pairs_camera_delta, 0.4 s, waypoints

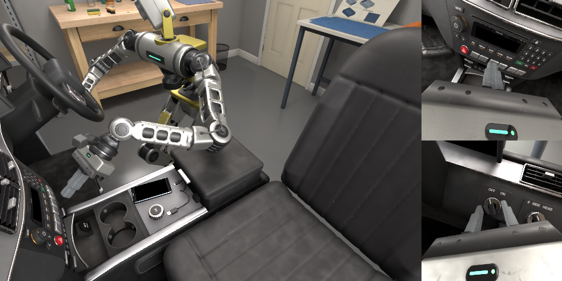R -749 -157 932, -63 9 -77, -43 -87 25, 40. L -363 131 598, -60 79 -13, -72 -46 52, 0. Base. Camera 751, 2 -76 -65

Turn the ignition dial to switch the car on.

R: position x=-9 y=+3 z=-6 rotation rx=-0.4 ry=+0.3 rz=-0.4 grip=-40 | L: rotation rx=+0.0 ry=-0.1 rz=+0.1 grip=+1 | base forward=+0 left=+0 turn_left=+0.0
